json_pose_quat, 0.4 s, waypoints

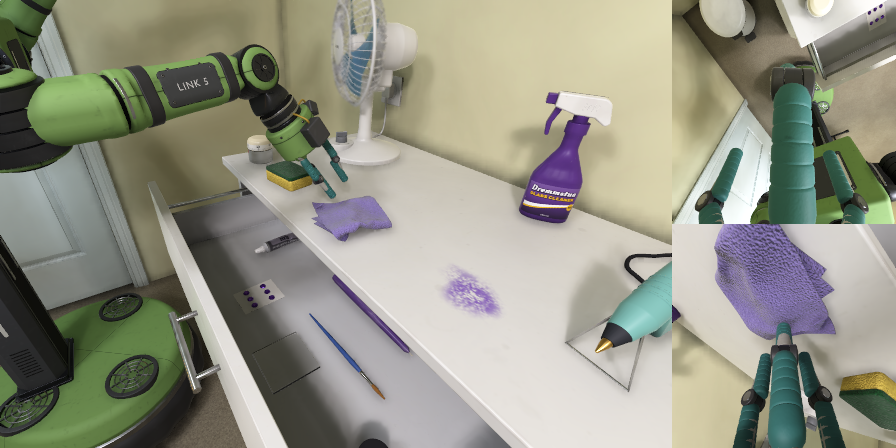R 554 -499 262, 54 -16 -83, -80 23 -56, 35. L 452 -30 561, 0 0 -100, 0 -100 0, 102. Camera 240 -963 515, 49 70 -52, 83 -56 3
{"right": {"position": [0.554, -0.499, 0.262], "rotation": [0.174, -0.575, 0.764, -0.234], "gripper": 0.035}, "left": {"position": [0.452, -0.030, 0.561], "rotation": [0.001, 1.000, 0.001, 0.001], "gripper": 0.102}}

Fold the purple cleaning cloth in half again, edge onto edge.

{"right": {"position": [0.567, -0.498, 0.225], "rotation": [0.178, -0.583, 0.759, -0.231]}, "left": {"rotation": [0.001, 1.000, 0.001, 0.000]}}
